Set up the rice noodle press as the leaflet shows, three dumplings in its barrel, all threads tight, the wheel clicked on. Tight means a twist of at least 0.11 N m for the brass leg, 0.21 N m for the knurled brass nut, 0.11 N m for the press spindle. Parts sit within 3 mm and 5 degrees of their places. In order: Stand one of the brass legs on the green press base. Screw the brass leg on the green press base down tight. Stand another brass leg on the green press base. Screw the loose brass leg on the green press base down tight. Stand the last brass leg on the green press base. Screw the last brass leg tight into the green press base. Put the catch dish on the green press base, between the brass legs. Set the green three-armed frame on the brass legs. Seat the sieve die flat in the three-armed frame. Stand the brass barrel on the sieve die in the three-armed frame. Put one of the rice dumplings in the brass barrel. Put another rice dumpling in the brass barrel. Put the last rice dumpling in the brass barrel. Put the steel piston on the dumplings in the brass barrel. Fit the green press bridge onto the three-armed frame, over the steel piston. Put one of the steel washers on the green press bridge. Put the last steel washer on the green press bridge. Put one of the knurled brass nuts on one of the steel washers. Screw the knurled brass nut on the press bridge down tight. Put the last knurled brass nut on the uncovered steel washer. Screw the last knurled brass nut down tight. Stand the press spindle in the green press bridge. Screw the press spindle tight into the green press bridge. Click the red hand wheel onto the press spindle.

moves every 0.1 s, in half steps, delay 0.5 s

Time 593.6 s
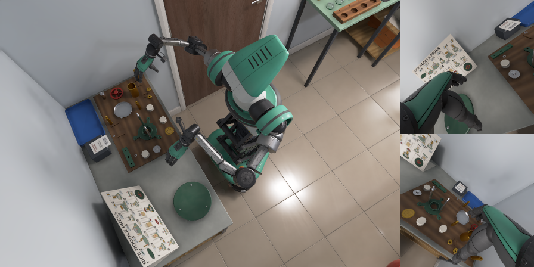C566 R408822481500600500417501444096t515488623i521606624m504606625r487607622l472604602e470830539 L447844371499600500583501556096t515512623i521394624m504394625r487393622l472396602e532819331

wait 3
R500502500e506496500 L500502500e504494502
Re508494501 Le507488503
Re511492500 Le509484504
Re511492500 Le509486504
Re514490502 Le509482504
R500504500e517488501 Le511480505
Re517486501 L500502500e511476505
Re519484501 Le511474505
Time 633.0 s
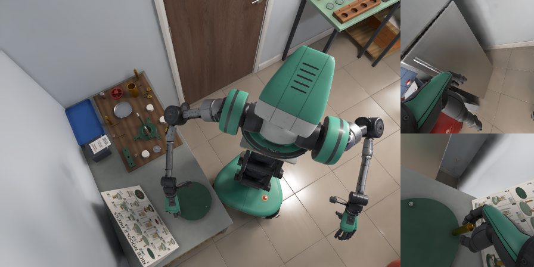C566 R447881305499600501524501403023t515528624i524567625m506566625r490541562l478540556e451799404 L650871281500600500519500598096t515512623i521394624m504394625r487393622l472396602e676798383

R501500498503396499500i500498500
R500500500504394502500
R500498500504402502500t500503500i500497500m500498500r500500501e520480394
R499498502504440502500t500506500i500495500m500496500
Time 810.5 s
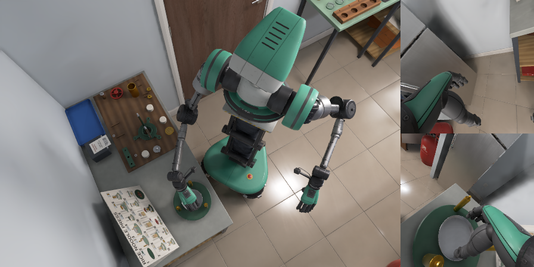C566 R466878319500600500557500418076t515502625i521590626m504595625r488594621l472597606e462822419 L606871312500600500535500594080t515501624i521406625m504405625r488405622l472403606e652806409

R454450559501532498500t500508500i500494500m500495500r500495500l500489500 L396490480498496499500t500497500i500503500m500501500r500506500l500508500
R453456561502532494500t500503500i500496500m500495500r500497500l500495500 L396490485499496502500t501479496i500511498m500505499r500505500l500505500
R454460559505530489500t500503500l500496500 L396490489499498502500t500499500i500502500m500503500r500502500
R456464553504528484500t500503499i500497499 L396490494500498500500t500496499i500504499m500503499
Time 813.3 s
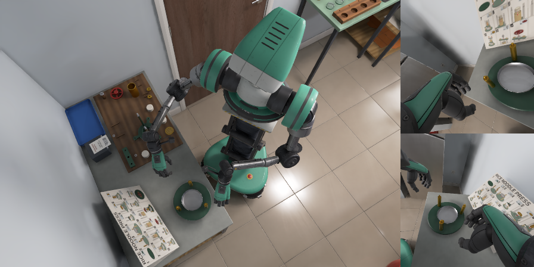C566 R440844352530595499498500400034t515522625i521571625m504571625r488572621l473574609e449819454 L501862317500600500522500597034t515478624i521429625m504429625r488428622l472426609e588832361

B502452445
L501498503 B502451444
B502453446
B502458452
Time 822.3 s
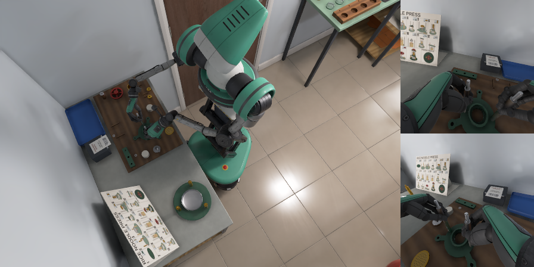C566 R387871437548575453431499428000t516543623i521550624m503560625r486555622l472554609e453828517 L397872419443575532549500587000t517458623i522449624m504439624r487447621l473446609e514830390

R513460473r503488494 L514454467500502504500
R515458465499502497500t505544469 L515452459
R518456458 L515452452
R520460452501502498500i498478487 L518456447503502503500
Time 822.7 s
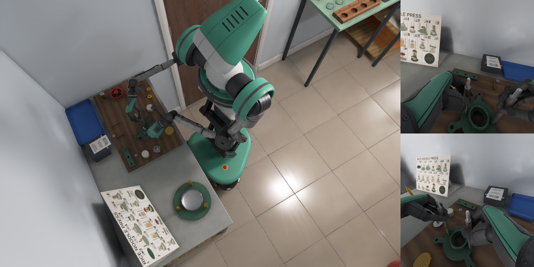C566 R387867435547575453431499428000t516544623i521551624m503560625r486554622l472554609e453828518 L397869417443576532549500587000t517458623i522449625m504440624r487449620l473447609e513829385

R521462448501504498500 L520458441
R525466445499504497500 L523458438500502504500
R526468444r502487493 L523460438500502504500
R524470443i498478488 L524462436
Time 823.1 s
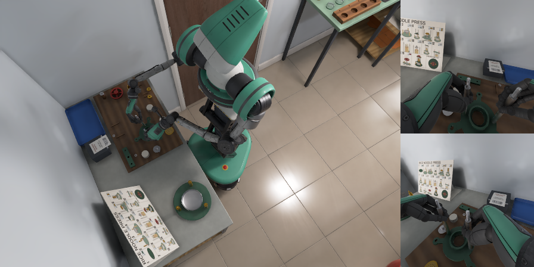C566 R391859428547575453430499429000t516543623i521551624m503559625r487554622l472554609e452828517 L400861409443576532549500587000t518458623i522449625m504440624r487449620l473447609e517828378

R524470443499504497500t508545467i498479489m502485493r502488494 L522464436502502505500t503456469i497527485m501513494r501505498
R526472444 L522466436500502504500
R526472444500504500500 L524464436500502504500
R526472442i498478488 L524464436501502503500
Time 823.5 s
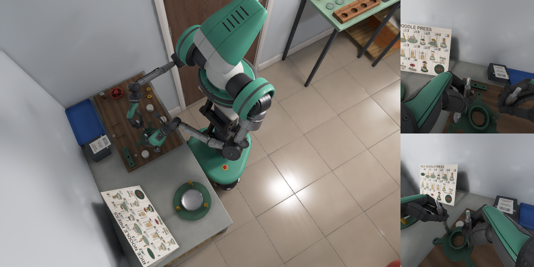C566 R395853416546575453429500430000t516543623i521551624m503559625r487554622l472554609e451829514 L405854397444576534551500586000t518458623i522449625m504440624r487449620l473447609e523827369

R526470442499504497500 L524464436500502504500e533474457
R526472444t507544467 L524466436500502504500e535472458
R525472445r503488493 L523468438502502505500e535472463
R523474449501502498500 L521468444502502505500
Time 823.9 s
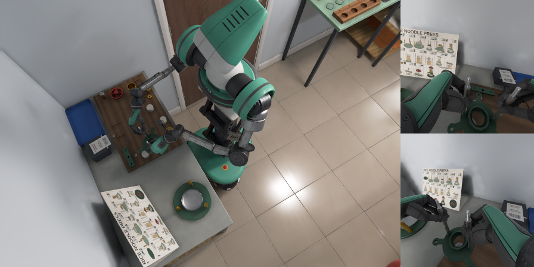C566 R401848404545575452427499431000t517544623i521552624m505559625r487554622l472554609e450831507 L410849384444575535553500585000t517458623i521448625m504440624r487449620l473447609e530824360

R521476455 L519470449500502504500
R518478462498504499500r501488494 L516474457
R515482469r501488494 L513476464501502503500
R512486477 L512478472
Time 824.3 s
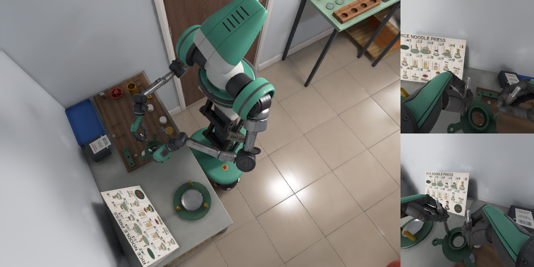C566 R406843391545575451426500432000t517544623i521552624m505559625r487554622l472554609e448833499 L415844371445575536554499584000t517458623i521448625m504440624r487449620l473447609e537819352

R509488484t508543468m499487493r503488493 L508482480t502456469i497528484
L505486487
Rm500487493 L502488494
Rr501489494
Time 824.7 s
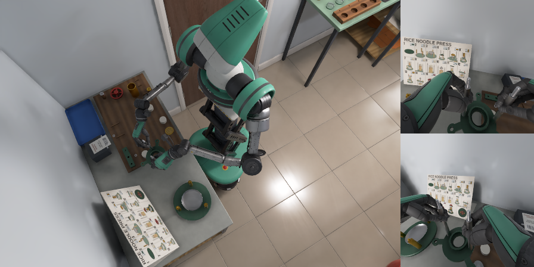C566 R410839382543575450425499434000t515545622i521552624m505558625r487555621l472554609e448833492 L418840362446575537556499583000t517458623i521448625m504440624r487449620l473447609e542814347

Rr500490494
Ri498478488
B500505502
B500514506
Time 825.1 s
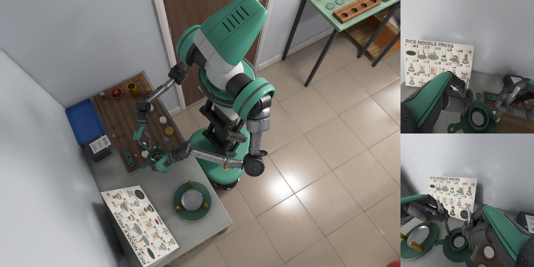C566 R411838380543575449425499434000t515545622i521552624m504558625r489555621l472554609e448833490 L419839360446575537556499583000t517458623i521448625m504440624r487449620l473447609e543813346

B500525510
R507496494r502490495 B500534514
B499541517
Lt501456469 B499547520
B499550521
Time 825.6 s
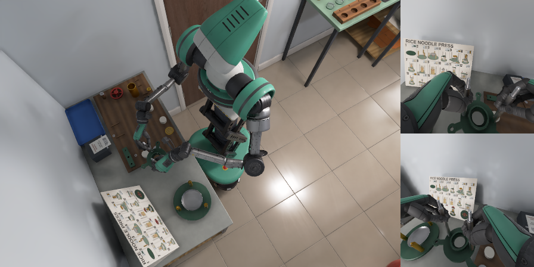C566 R412838379544574449425499433000t515547622i522552624m504558625r487556620l472554609e449833487 L420839359446575537556499583000t517458623i521448625m504440624r487449620l473447609e545813345

B499551521
B499550521
B500547520
B500542518
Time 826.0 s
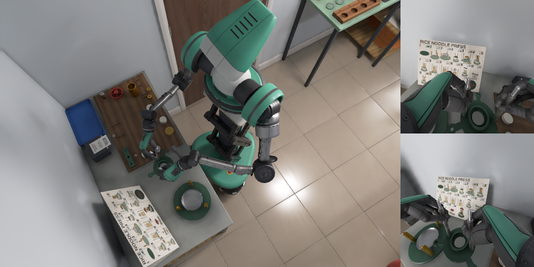C566 R426838361546574452428499430000t515547622i522552624m504558625r487556620l472554609e459833471 L435839342444575535552499586000t517458623i521448625m504440624r487449620l473447609e562813333

B500535514
B500525510
B500515507
hold
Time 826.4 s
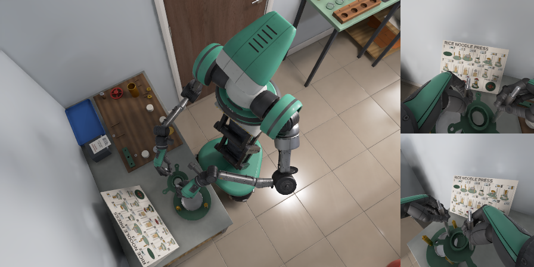C566 R446838340549575455433499426000t515547622i522552624m504558625r487556620l472554609e471833451 L457839321442575531546499589000t517458623i521448625m504440624r487449620l473447609e583813321

Lt500456469
hold
hold
hold
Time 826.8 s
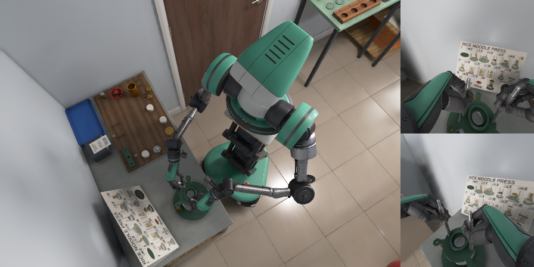C566 R460837326550575457436499423000t515547622i522552624m504558625r487556620l472554609e479833441 L471839308440575529543499590000t517458623i521448625m504440624r487449620l473447609e595813314

R505498498500500500500 L505494498500500500500
hold
hold
hold
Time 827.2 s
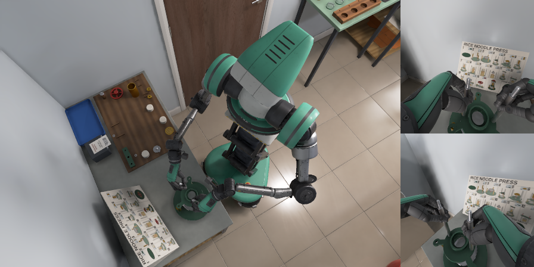C566 R459838327551574457436499423000t515547622i522552624m504558625r487556620l472554609e479833441 L470839309441575528542499591000t517458623i521448625m504440624r487449620l473447609e595813314

hold
R501496503
L504494500
hold
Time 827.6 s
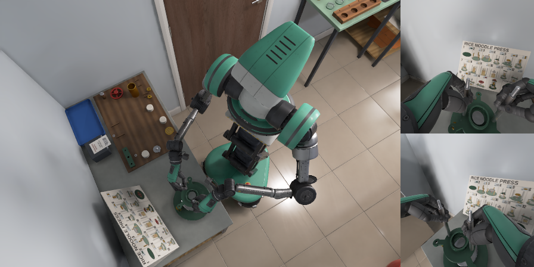C566 R460838326550575456436498423000t515547622i522552624m504558625r487556620l472554609e479833441 L471839308442576528542499591000t517458623i521448625m504440624r487449620l473447609e595813314

Lt499456469i497528483m501514493
R499500502500502500500 L502496501500502504500
R501502503 L501500498498504506500
R503506503497504501500 L502502496498504506500
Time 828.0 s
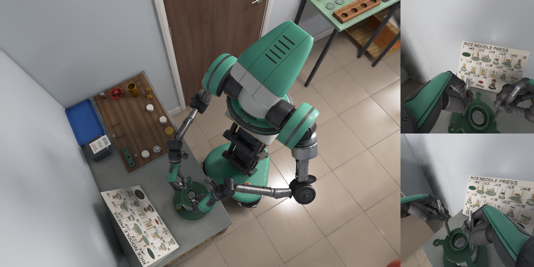C566 R460838326550574456436498423000t515547621i522552624m504558625r487556620l472554609e479833441 L471839308442576528542499591000t517458623i521448625m504440624r487449620l473447609e594813314

R501508503497506503500 L502504496497506507500
R503510503497508503500 L500506496497506507500
R503510503497508503500 L500506496497506507500
R502508501497506503500 L502504496497506507500
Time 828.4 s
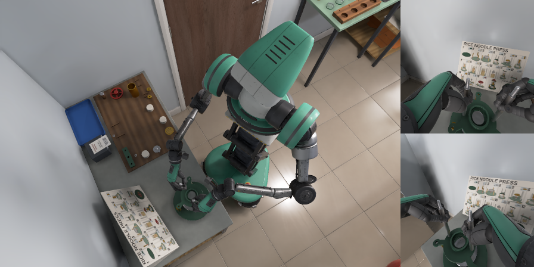C566 R460838326550575456436497423000t515547622i522552624m504558625r487557620l472554609e480834441 L471839309441576529543499590000t516458623i521449624m505440624r487449620l473447609e595813314

R502506501 L502502496498504506500
hold
R501500503501502498500
hold
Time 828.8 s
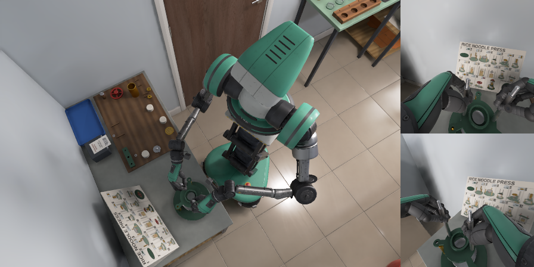C566 R460840326545575451433493427000t515547621i522552624m504558625r487556620l472554609e483835444 L470842308441575529547503588000t516458623i521449624m506440624r487449620l473447609e596813314

hold
hold
hold
hold
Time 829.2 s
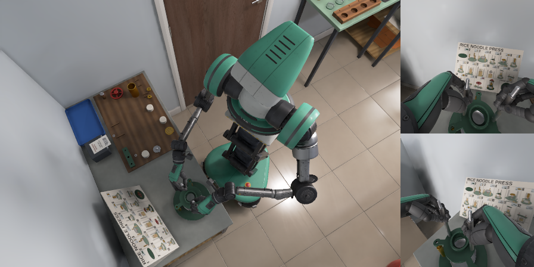C566 R460842326543575449431491428000t515547621i522552624m504558625r487556620l472554609e485835444 L470843307440574530549505587000t516458623i521449624m506440624r487449620l473447609e596814315

R502500505500500500500 L504496502498500506500
R501502507498498499500 L507498505
R503506508497498501500 L508500508498498506500
R503506508 L507502505498498506500
R501508507498500499500 L505504504
R500510504 L504506502
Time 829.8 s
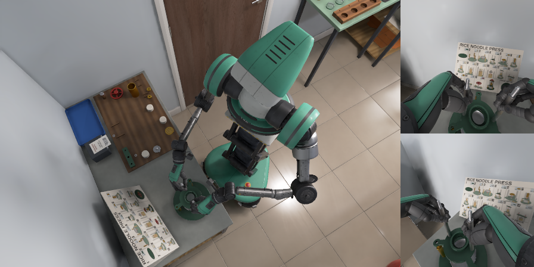C566 R460842326542575449431490428000t515547621i522552624m504558625r487556620l472554609e485835445 L470843307440574529549506587000t516458623i521449624m506440624r487449620l473447609e596814315

R501512503501500498500 L503506499
R499510502 L503506499
R499510502 L503506499500500504500
R500508504i497477487 L503504499
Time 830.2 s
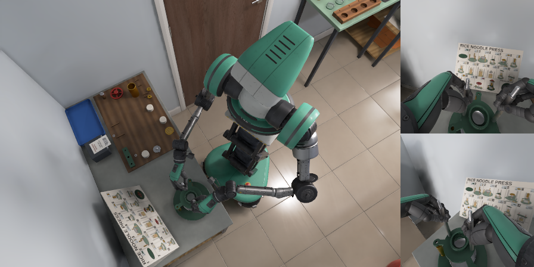C566 R460844327542574448432488428000t515548621i522552624m504558625r487556620l472554609e486835447 L470845309438574527548508587000t516458623i521449624m506440624r487449620l473447609e597815316

R500506504 L504502500
R501504503 L504500500
hold
hold
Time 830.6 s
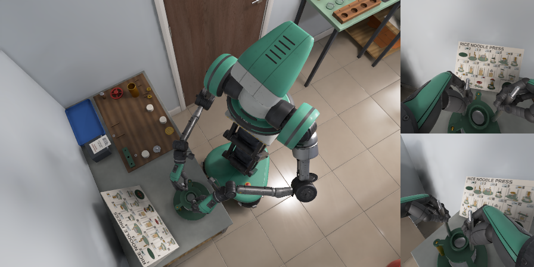C566 R460847327542574448432488428000t515548621i522552624m504558625r487557620l472554609e486836447 L470847308438574527548508587000t516458623i521449624m506440624r487449620l473447609e598816317

Rt504523488i498488495m500493497r501495498 L503500499t498475488i498514494m499507497r501503499
Rt501500500i500499500m500499500r500499500 Lt501500500i500501500m500501500r500501500
Rt500499500i500501500m500501500r500501500l500501500 Lt500501500i501500500m500499500r500499500l500499500
Rt500499499i501501499m500502499r500502500l500502500 L503502499t500501500i503500500m501498500r500498500l500498500
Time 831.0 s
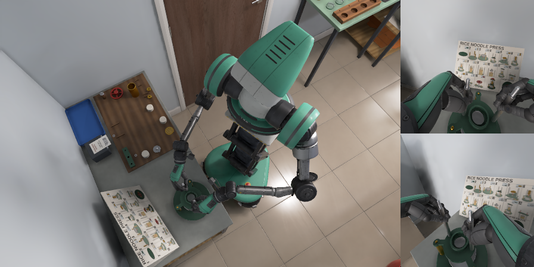C566 R460848327542574447432487428000t514548621i522552624m504558625r487557620l472554609e486836447 L470848309438574527548509587000t516458623i521449624m506440624r487449620l473447609e598817318

Rt500500499i500501499m500502499r500503500l500503500 Lt499501499i501499499m500497500r500496500l500497500
Rt500499500i500502500m500502500r500503500l500504500 Lt499501499i500498499m500497500r500496500l500496500
Rt500489501i500509500m500508500r500509501l500509500 Lt499510500i501488500m500491500r500489501l500492500
Rt500481502i500515501m500516500r501514501l500513500 Lt499518500i500480500m499487500r500487501l499484500
Rt501482502m500513500 Lt499516501i500484501m499490501r501488501l500489500
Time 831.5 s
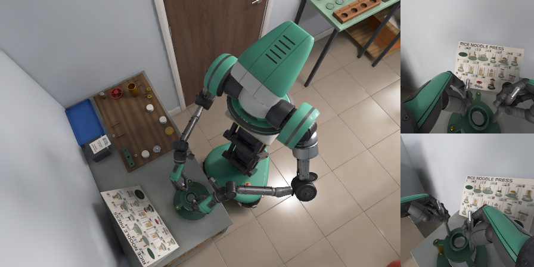C566 R460848327542574448432488428000t514544622i522554625m504559625r487558620l472554609e486836447 L470848308437573527548509587003t517461624i521447625m506439625r487449620l473446609e598817318

Rt501488501m500505500r500506500l500510500 Lt499509501i500492501m499496501r501490501l500491500
Rt500494501i499503500m500497500r500500501 Lt500502500m499501500l500495500
Rr500498500 Lt500499500i500501500m499503500
R498494504502500501500 L503496499499500497500
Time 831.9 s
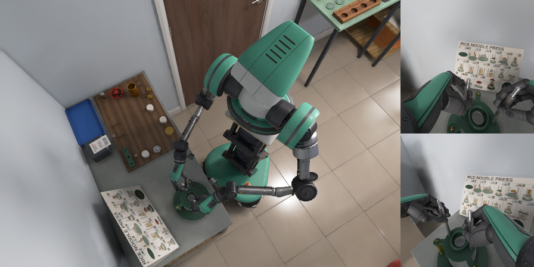C566 R460848327542574448432488428009t514539623i522560625m504565625r487564621l472561609e486836447 L470848308437573527548509587014t516466624i521440625m506433625r487441620l473440609e598817318

R494488508505500504500 L508488497499500493500
R489476511508500506500 L513476495497500486500
R486462514512500507500 L518464492494500478500
R486450514516500509500 L518450492494500474500e484462465
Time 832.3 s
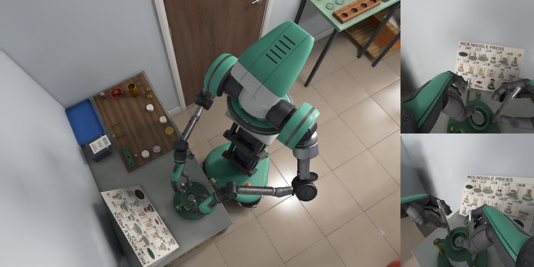C566 R460848327542574448432488428034t515523624i521571625m504573625r487573622l472573609e486836447 L470848308437573527548509587036t515478624i521428626m504427625r487429621l472427610e598817318

R488440512519500512500 L513438495493502469500
R492434508519498512500 L510432496494502467500
R494430504519498512500 L505430498493502469500
R497438503518500510500 L503438499494502472500
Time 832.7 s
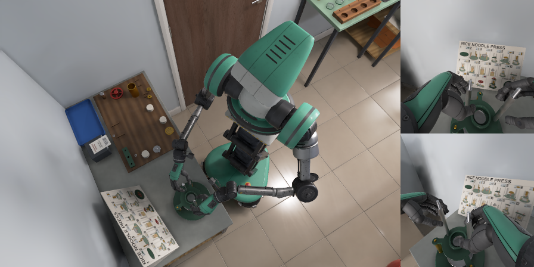C566 R459844329540578451432490428034t515522625i521571625m504571625r488571621l472573609e483835447 L473845307443578526548507587034t515478624i521429625m504428625r488428622l472426610e598813315

R497454503514500508500 L503452499494502478500
R499472502508500506500 L502470501497500486500
R500486500
hold
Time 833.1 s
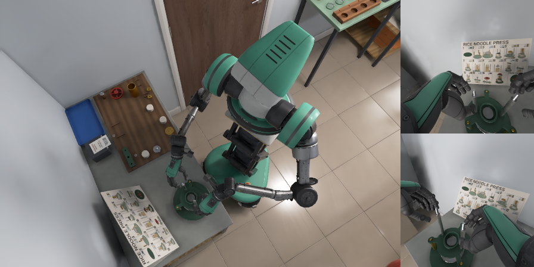C566 R456831332533587462433494426034t515522625i521571625m504571625r488571621l472573609e475832440 L476832306461590521549500587034t515478624i521429625m504428625r488428622l472426610e590805308

hold
L500498500
hold
hold
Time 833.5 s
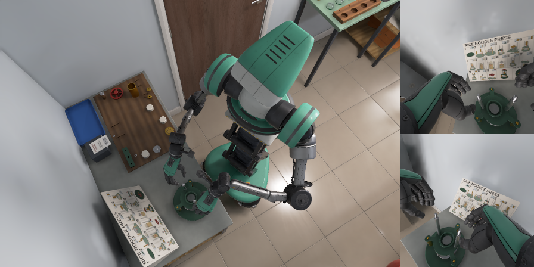C566 R456823333528591470433496426034t515522625i521571625m504571625r488571621l472573609e471829435 L477824306474595519549496587034t515478624i521429625m504428625r488428622l472426610e584801306

hold
L500498500
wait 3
Rt500499500i500502501
Rt500492501i499510502m500492496r500495498l501499500
Rt500480501i497522501m501476477r501482487l503486496
